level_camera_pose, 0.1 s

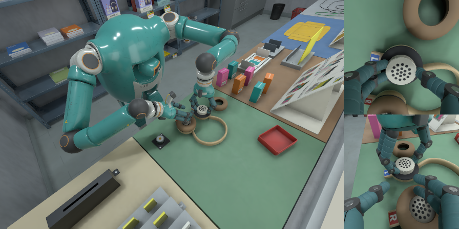R 15 506 478, 72 56 42, 53 -4 -85, 40, tips 0 -29 145, 12 28 147, -12 28 147. L 93 535 512, 0 100 -1, 82 0 -57, 43, tips 0 31 145, 12 -30 146, -12 -29 146. Base. Camera 578, -7 74 67, 100 10 0
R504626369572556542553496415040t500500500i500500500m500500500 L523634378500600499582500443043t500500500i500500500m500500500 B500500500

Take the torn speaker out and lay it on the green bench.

R504631370569558543553501415045m500510504 L523634378500600499599500484028t500464484i500528490m500528491
